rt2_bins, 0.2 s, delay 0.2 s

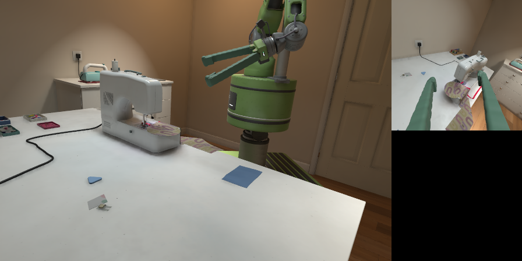R 400 382 340, 89 -18 -42, 0 -92 39, 140. Camera 530 1309 386, -11 -95 -29, -99 9 7

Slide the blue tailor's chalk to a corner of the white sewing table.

0 128 128 126 128 128 128 0
